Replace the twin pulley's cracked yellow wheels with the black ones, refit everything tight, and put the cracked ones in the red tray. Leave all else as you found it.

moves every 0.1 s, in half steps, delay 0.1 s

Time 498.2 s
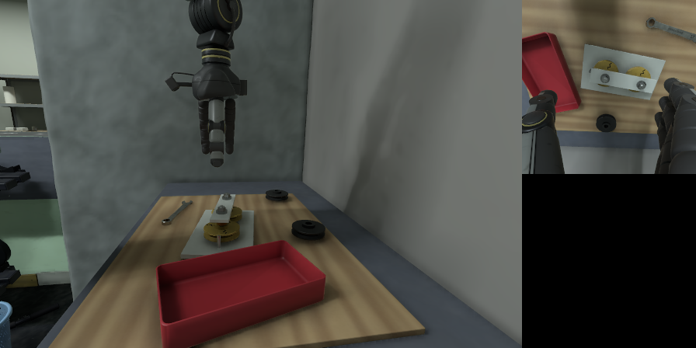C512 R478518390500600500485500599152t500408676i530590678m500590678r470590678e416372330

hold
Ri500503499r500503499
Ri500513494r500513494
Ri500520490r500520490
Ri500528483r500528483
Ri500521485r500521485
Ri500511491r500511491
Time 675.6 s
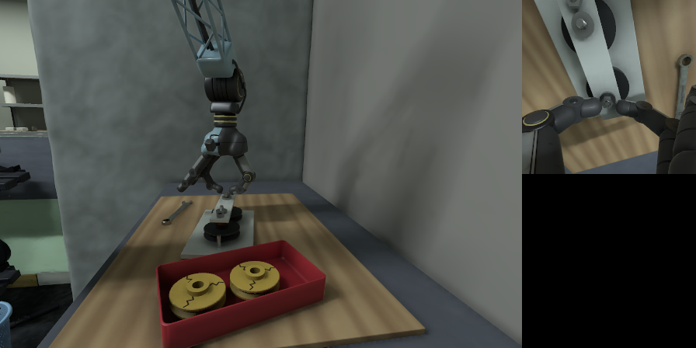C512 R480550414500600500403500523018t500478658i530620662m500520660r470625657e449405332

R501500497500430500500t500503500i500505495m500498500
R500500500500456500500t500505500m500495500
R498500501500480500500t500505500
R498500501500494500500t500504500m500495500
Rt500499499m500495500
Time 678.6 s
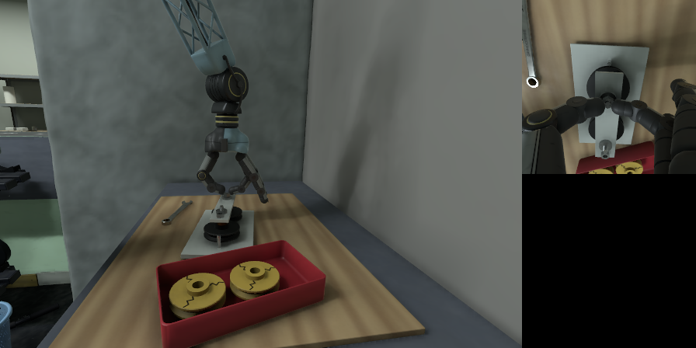C512 R481550414500600501600500491008t500482658i530598675m500513661r470600675e427390364

R499500498500604500500e472496539
R499500498500586500500t500507497m500487492
R499500498500556500500t500503499i500501500m500494497
R500500500497528499500t500500499i500500501m500501500r500501500
R500500500499510498500t500499500
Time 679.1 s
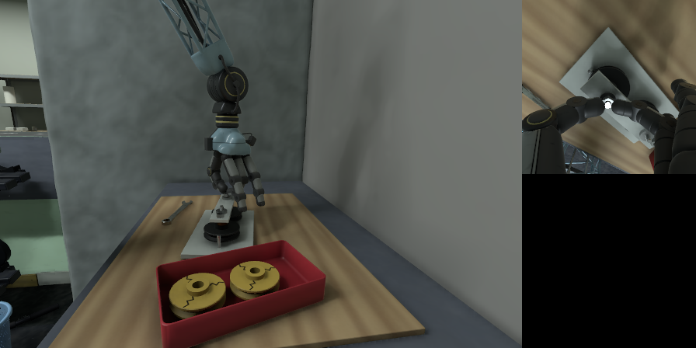C512 R481550414500600500567500426008t500482659i530599675m500513661r470599675e420390374

Rt500499500
Rt500498500m500502500
Rt500496500i500511494m500505500r500510494
Ri500518488m500505500r500514491
Ri500517489r500515490
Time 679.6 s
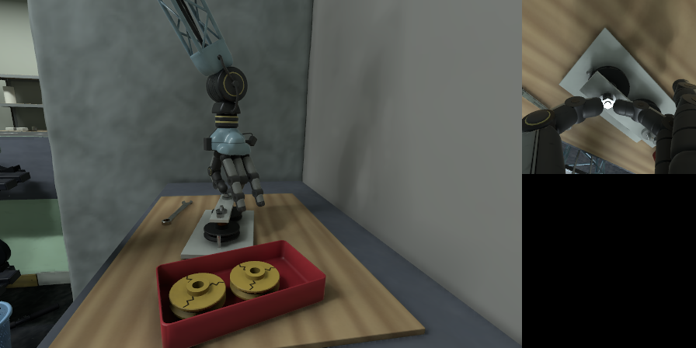C512 R481550414500600500566500425016t500479658i530609670m500518661r470607670e420390375

Rt500499500i500508494r500514490
R500500500500494500500i500507494m500501499r500512491
R500500500500478500500r500508493
R500500500500452500500i500505496
R500500500500418500500i500506495r500503497
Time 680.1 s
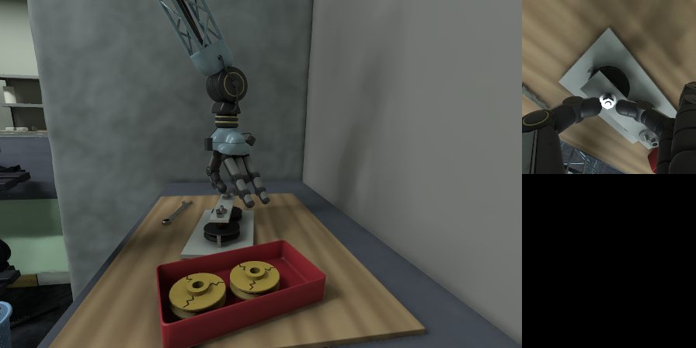C512 R481550414500600500577500436019t500478658i530614666m500519660r470621660e421390373

R500500500500394500500r500503497
R500498500500386500500i500505496
R500498500500386500500i500505496
R498500501500386500500i500505496r500503497e537510447
R498502501500386500500i500505496
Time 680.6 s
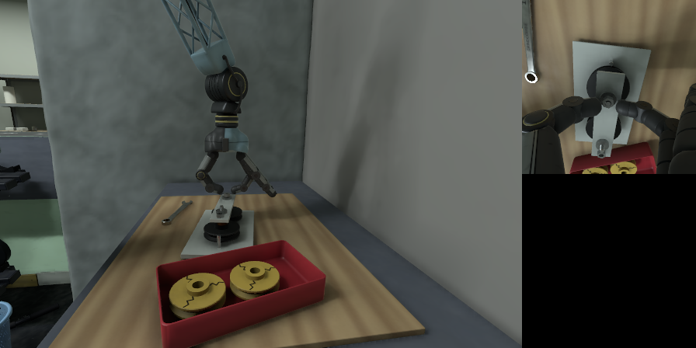C512 R481550414501600500596499527019t500478658i530619662m500520660r470620661e429391362

R498500501500388500500i500505495r500503497
R498498501500388500500r500503497
R498500501500390500500i500504496r500503497
R499502498501390502500i500503497r500507494
R499500498501392502500i500503497
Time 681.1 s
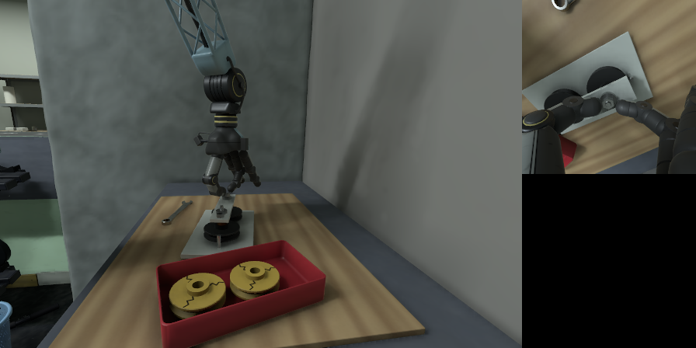C512 R480550414500600500532500595019t500478658i530620661m500520660r470618663e437395350

R499498498500392500500r500508493
R497500499500394500500i500503497r500503497e533526452
R498500501500396500500i500503497
R501502497500398500500i500503497
R499500498500398500500i500503497
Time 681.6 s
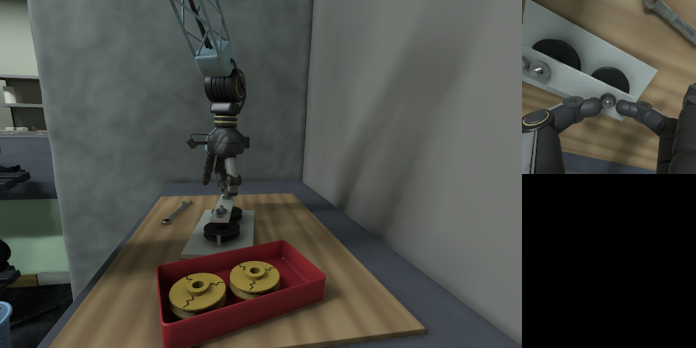C512 R480550414500600500443500582019t500478658i530617664m500520660r470625657e445401338

R497500499500400500500
R500500500500402500500i500505496
R501500497500402500500i500506495e529534458
R502500499500406500500i500505496
R501500497500416500500i500505496
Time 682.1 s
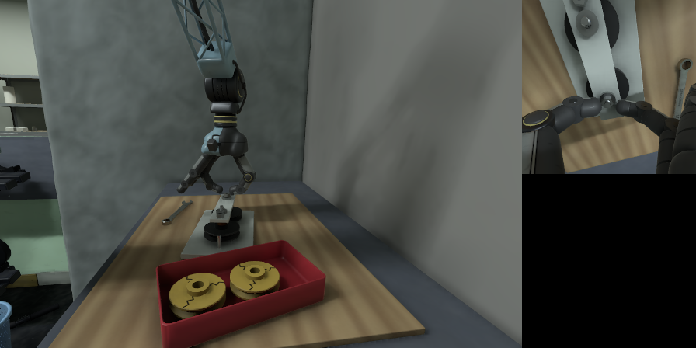C512 R480550414500600500401500510019t500478658i530619662m500520660r470625657e452408328

R500500500502436499500t500504499i500506495m500497500
R500502500500464500500t500505499m500495500
R500500500500486500500t500505500
R500500500500496500500t500504500m500495500
Rt500500501m500495500
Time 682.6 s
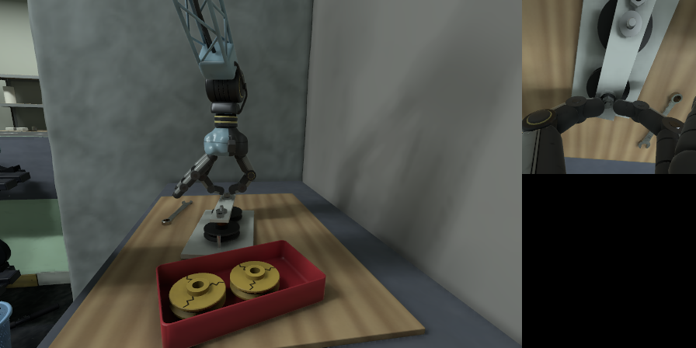C512 R480550414500600500402500479010t500482658i530624657m500515660r470625657e453411326

Rt500498500m500495500
Rt500501499m500498499r500499501
R500500500500504500500t500505497i500497503m500494496r500495505
R500500500500518500500t500508496i500493506m500489493r500493506
R500500500500536500500t500509495i500492506m500487492r500493506
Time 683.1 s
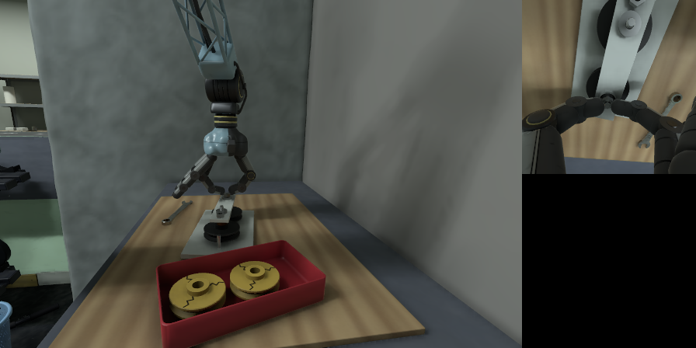C512 R480550414500600500401500483008t500482658i530622660m500513660r470621660e453411326

R498500501500562500500t500510495i500492506m500486492r500492506
R498500501500586500500i500492506r500492506e465456549
R500500500500598500500i500492505r500492506
R500500500500602500500i500492505r500492505
R500500500501604502500i500492505r500492505
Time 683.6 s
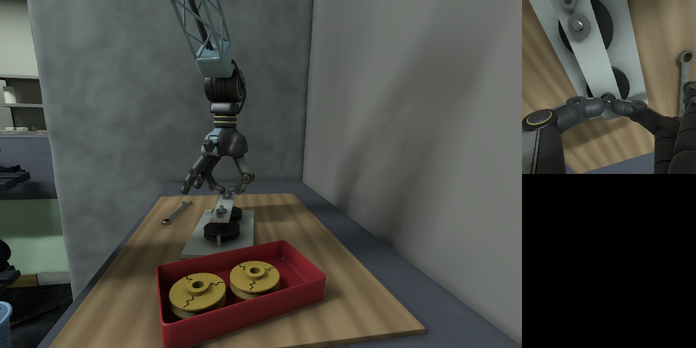C512 R480550414500600500414500552008t500482658i530608669m500513660r470609669e446402336

R500500500500604500500t500509495i500492505
R500500500498604501500i500492505r500494503
R500500500500606500500i500493504
R500500500500608500500r500495502
R500500500500608500500r500495502
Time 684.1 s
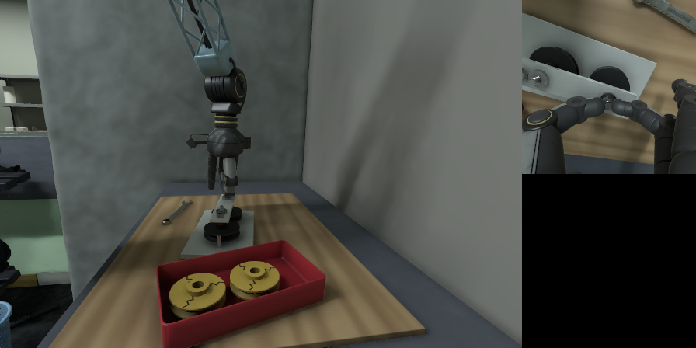C512 R480550414500600500490500599008t500482658i530598675m500514661r470600674e439396348

R502500499500608500500r500495502
R502500499500608500500
R502500499500610500500
R502500499500612500500
R501500497500614500500e469490543
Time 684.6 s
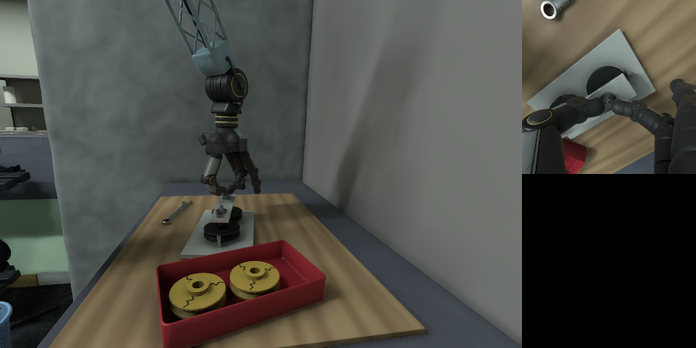C512 R481550414500600500576500565008t500482658i530598676m500513661r470595676e431392360

R501500497500614500500
R501500497500614500500
R501500497498614501500
R501500497498616501500
R501500497500612500500
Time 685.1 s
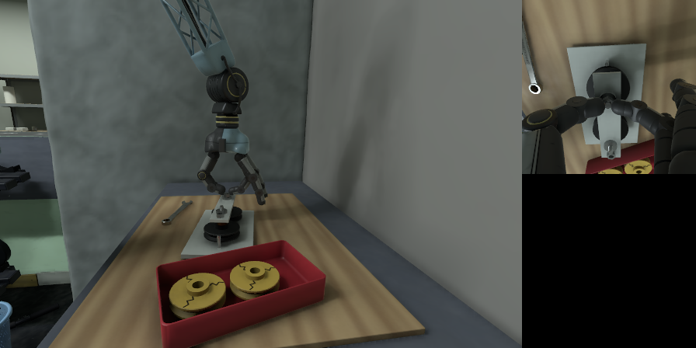C512 R481550414499600500596501471008t500482659i530598676m500513661r470595676e423390371

R499500498499596498500
R499500498500572500500t500506497m500491495
R499498498500542500500t500501499m500498499
R499498498500518500500t500499500m500501500
R500500500
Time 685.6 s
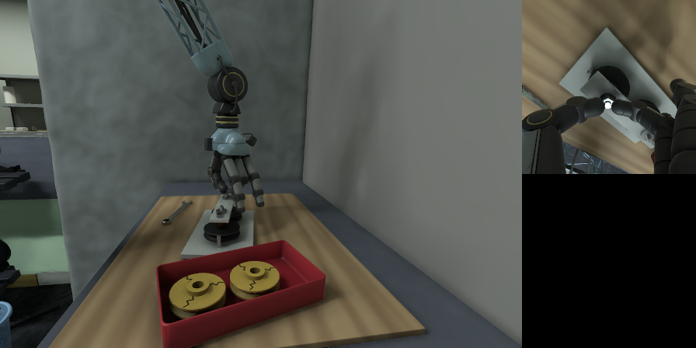C512 R481550414500600500566500425008t500482659i530598676m500513661r470595676e418390378

R500500500t500498500m500502500
Rt500497500i500506497m500504500r500507497
R500500500500500500500t500496500i500515491m500506500r500518490
Rt500498499i500516490r500520488
R500500500i500514490r500517488
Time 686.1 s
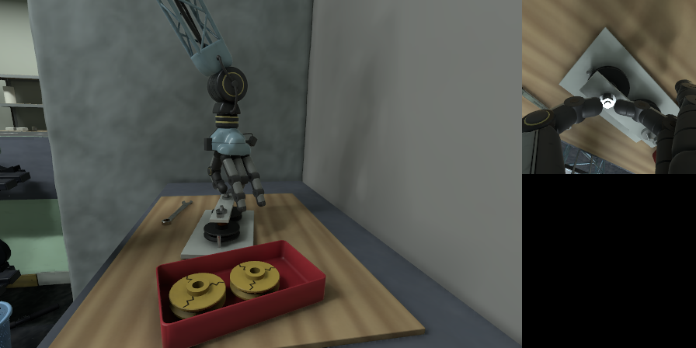C512 R481550414500600500566500425017t500478658i530610669m500519661r470610668e418390378

Ri500513490m500501499r500513490
R500498500500486500500i500510492r500509493
R500500500500468500500i500507494
R500500500500434500500
R500500500500404500500i500502498r500501499e533500456
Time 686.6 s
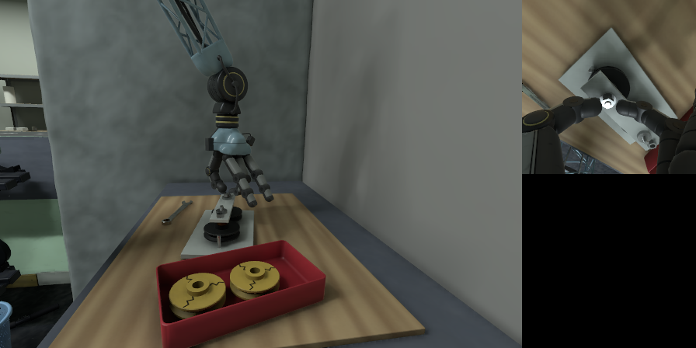C512 R481550414500600500581500442018t500478658i530623658m500520660r470624658e420390375

R501500502500386500500
R500500500500382500500
R498500501500382500500
R498498501500384500500
R498500501500386500500
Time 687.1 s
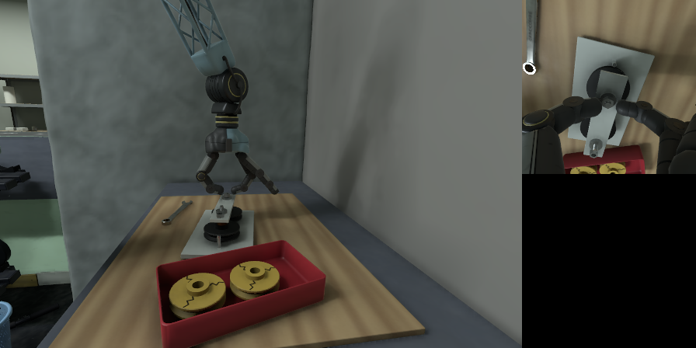C512 R481550414500600500592500538018t500478658i530624657m500520660r470624657e428391364

R498500501501388502500
R497500499501388502500
R499500498502388499500
R497500499500388500500
R498500501500390500500e537522447
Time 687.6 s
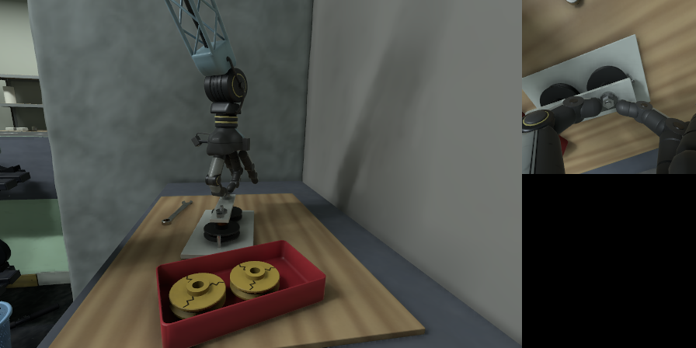C512 R480550414500600500519500598018t500478658i530624657m500520660r470625657e436394352

R500500500500392500500
R498500496500396500500
R499500498500396500500
R500500500500396500500
R501502497501398502500
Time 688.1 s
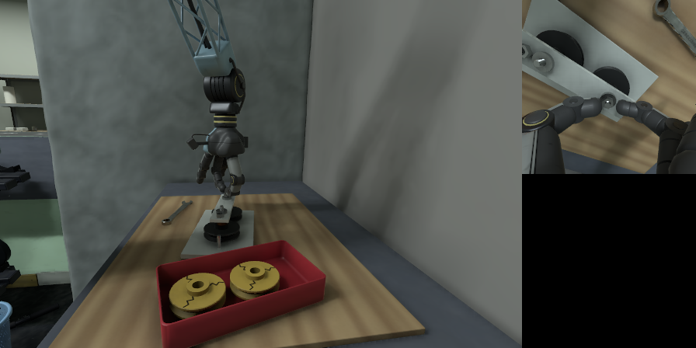C512 R480550414500600500433500574018t500478658i530624657m500520660r470625657e444400340

R499500498500398500500
R499500498500400500500
R500500500500404500500
R501500497500414500500e526532461
R502500499500432500500t500503500m500498500
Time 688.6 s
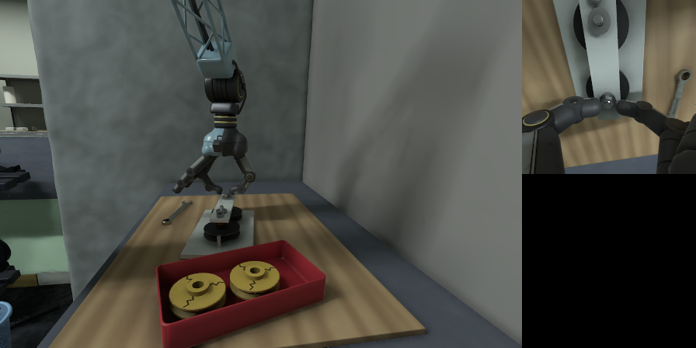C512 R480550414500600500400500498018t500478658i530624657m500520660r470625657e450407330

R500500500500458500500t500505500m500495500
R499500503500482500500
Rt500504500m500495500
R499500498500500500500t500499500m500495500
Rm500495500
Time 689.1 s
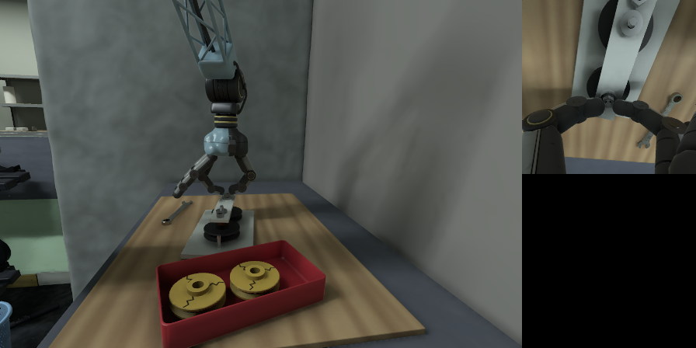C512 R480550414500600500402500479009t500482658i530624657m500514660r470625657e452409328

Rt500500499m500499499
Rt500504498i500496504m500495497r500496504
R500500500500514500500t500508496i500493506m500491494r500493506
R500500500500532500500t500509496i500493506m500488493r500493506
R500500500500558500500i500492506m500487493r500492506
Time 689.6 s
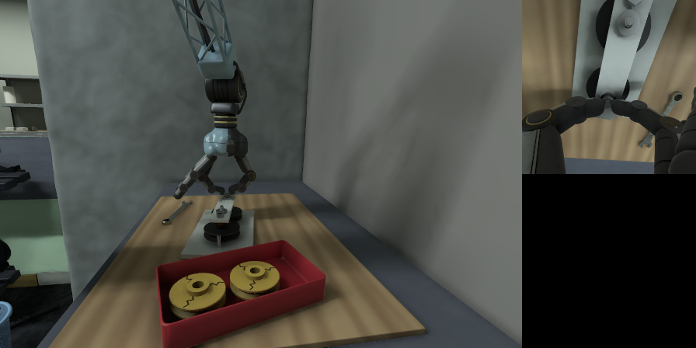C512 R480550414500600500401500488008t500482658i530619662m500513660r470619662e451408329

R500500500500582500500i500492506r500492506
R498500501500598500500i500492506r500492506
R498500501500602500500i500492505m500486492r500492505
R498500501500602500500i500492505r500492505
R500500500500604500500i500492505r500492505e477478535
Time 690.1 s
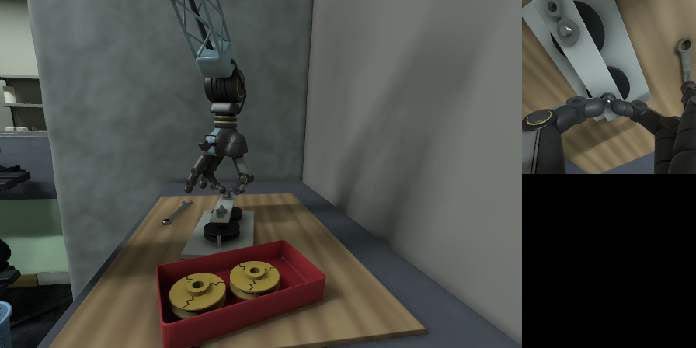C512 R480550414500600500417500556008t500482658i530608669m500513660r470608670e446402337

R500502500500604500500t500509495i500492505r500492504
R500502500501606502500
R500500500500606500500
R500500500500608500500r500495502
R500500500500608500500
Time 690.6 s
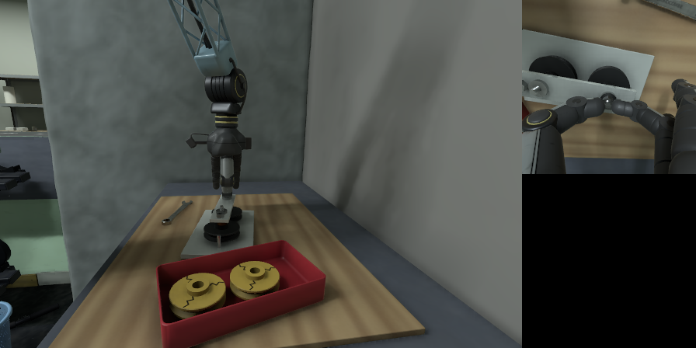C512 R480550414500600500504500600008t500482658i530599675m500513660r470598675e438395349

R500500500500610500500
R500500500500610500500
R500500500500612500500
R502500499500614500500
R502500499500614500500
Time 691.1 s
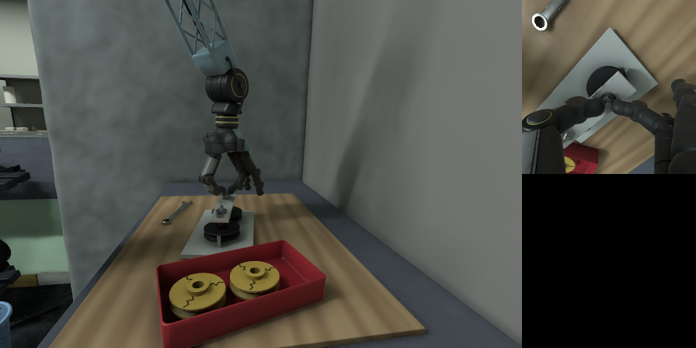C512 R481550414500600500585500552008t500482658i530599675m500513660r470595676e430391361

R499500498500614500500
R499500498500614500500
R499500498498614501500
R499500498498612501500e468498546
R499500498498600501500
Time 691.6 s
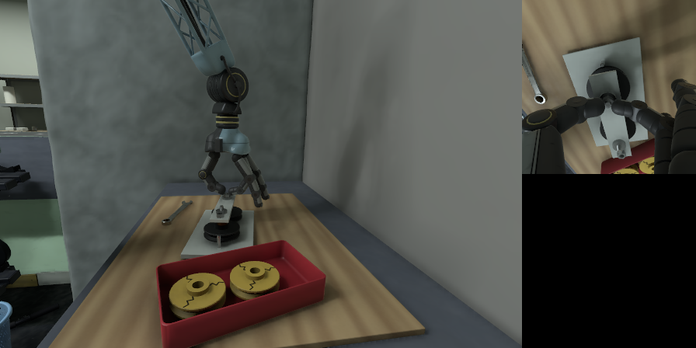C512 R481550414499600500594501466008t500482658i530599675m500513660r470595676e423390370

R499500498499580498500t500506497m500490494
R500500500499548498500t500502499m500497498
R500500500499522498500t500499500m500501500
R502500499500506500500
Rt500498500m500501500
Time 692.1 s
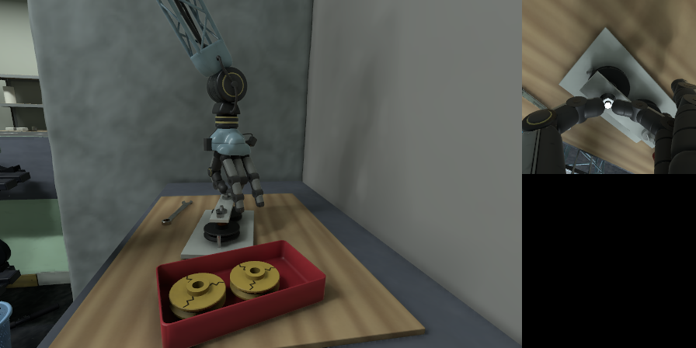C512 R481550414500600500566500425009t500482658i530599675m500514660r470595676e418390378

Rt500498500m500502500
Rt500496500i500503498m500505500r500504498
Ri500514491m500505500r500515492
Rt500498500i500515490r500520488
Ri500516489r500519488
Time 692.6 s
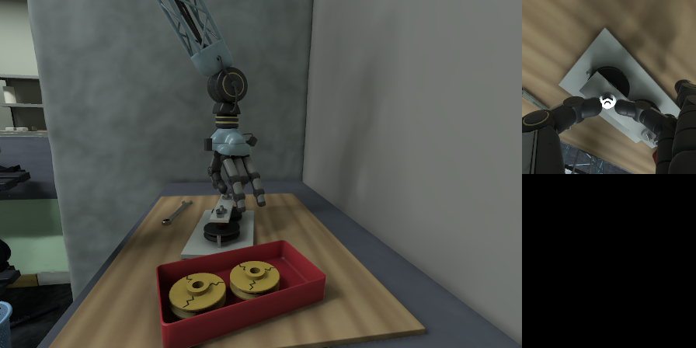C512 R481550414500600500566500425018t500478658i530610668m500519660r470607669e418390377

R500500500500494500500i500513490r500515489
R500500500500486500500i500510492
R500500500500456500500r500506495
R498500501500418500500i500504497r500504497
R498500501500390500500t500501500
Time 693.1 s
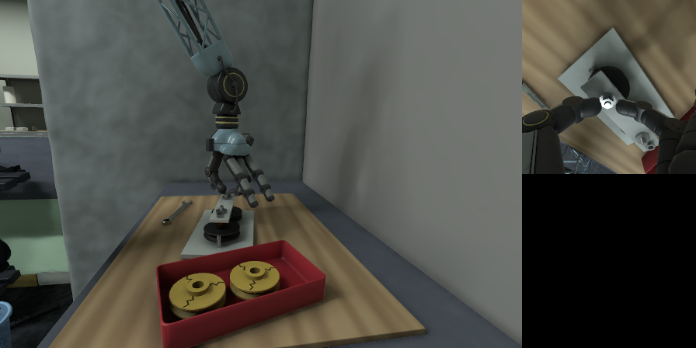C512 R481550414500600500585500448019t500478658i530624657m500520660r470624658e421390374

R500500500500382500500
R500500500500382500500
R499500503500384500500e539508447
R498500501500386500500
R500500500500388500500
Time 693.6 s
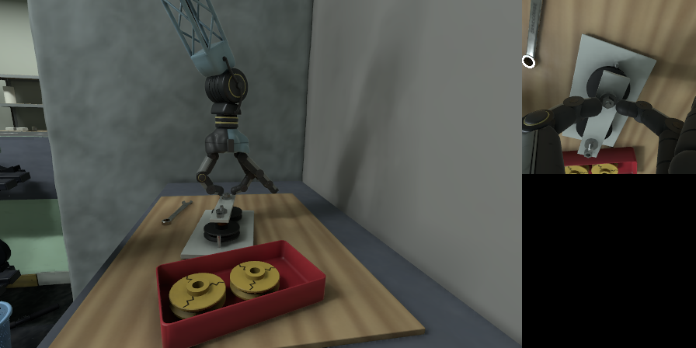C512 R481551414501600500589500546018t500478658i530625657m500520660r470625657e429391362

R497498499501388502500
R498498501501388502500
R498500501500388500500
R497502499500390500500
R497500499500390500500
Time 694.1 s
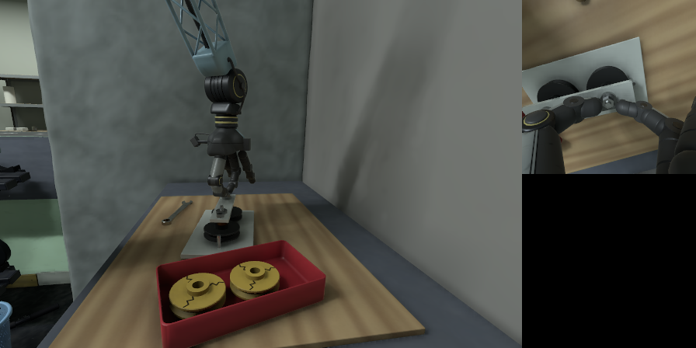C512 R480550415500600500511500599018t500478658i530625657m500520660r470625657e437395350

R499500498500392500500
R499500498500396500500
R498500501500418500500
R500500500501444502500t500501500m500498500
R500500500501468502500t500505500m500495500
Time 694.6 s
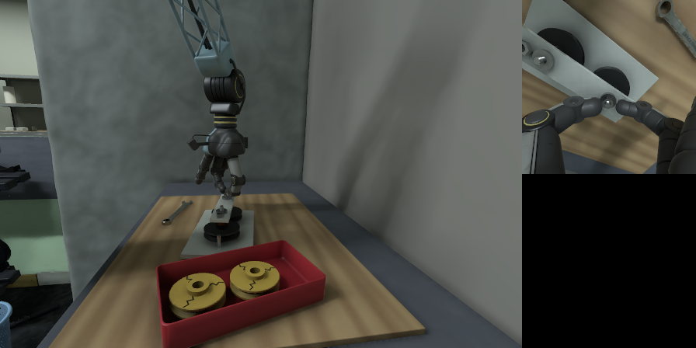C512 R480550414500600500438500578017t500479658i530625657m500519660r470625657e444399341

R500500500500484500500m500495500
R499500498500494500500t500504500m500494500
Rt500499500m500494500
Rm500494499
Rt500502498m500495497
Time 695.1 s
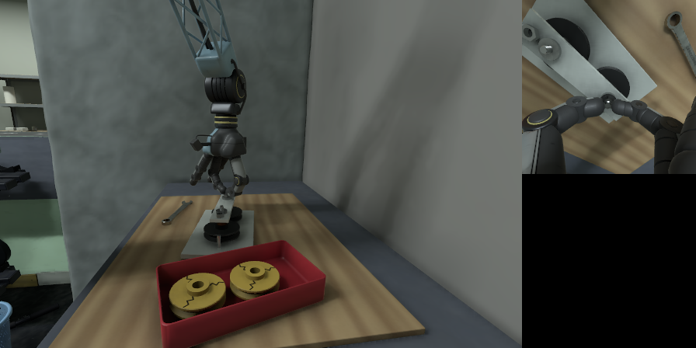C512 R480550414500600500432500573008t500481658i530625657m500513661r470625657e444400340

Rt500510494i500497503m500485490r500496503
R502500499500512500500t500517490i500493506m500476483r500493506
R500500500500536500500t500519488i500491508m500472479r500493506e492494510
R500500500500566500500t500520488i500492506m500471479r500492506
R501500502500590500500i500492506r500492506
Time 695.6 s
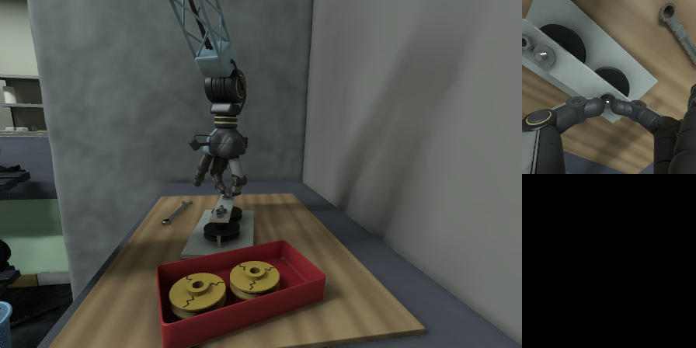C512 R480550414500600500451500587008t500482658i530616664m500513661r470617664e443399342

R501500502500604500500i500492506m500470478r500492506
R503500501500608500500i500492505r500492505
R502500499500606500500i500493504r500492505
R502500499500592500500i500496502r500493504
R502500499500576500500i500494503r500493504e481490531
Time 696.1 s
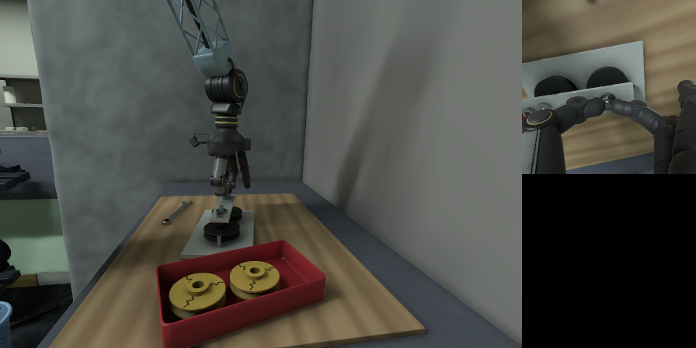C512 R480550415500600500536500593008t500482659i530605671m500513661r470605672e435394353

R500500500500560500500i500493504r500494503
R500500500499550498500
R500500500499544498500i500495502r500496502
R500500500500542500500
R500500500500542500500i500498501r500496501
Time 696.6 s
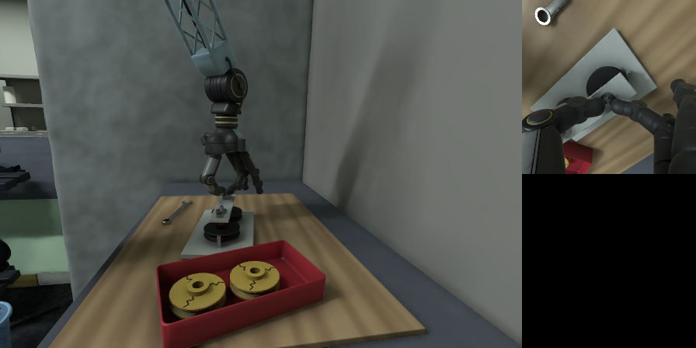C512 R480550415500600500570500571008t500482659i530597675m500513661r470598675e432392358

R500500500500542500500i500498501
R499500498500544500500
R501502497500544500500
R501502497500544500500
R499502498500544500500
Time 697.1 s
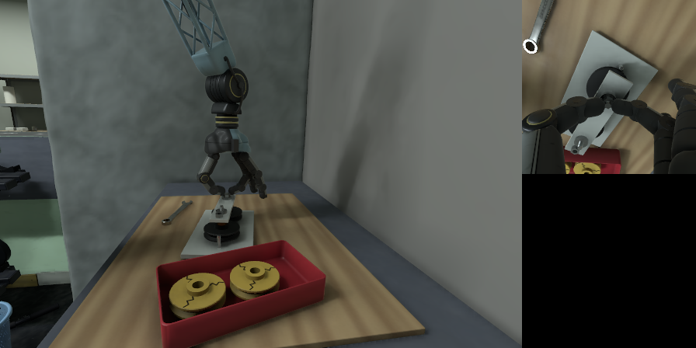C512 R481550414500600500592500538009t500482659i530595676m500514662r470595676e429391363

R499502498500544500500
R499502498500544500500
R499502498500544500500e491500515
R499502498500540500500
R499502498500526500500
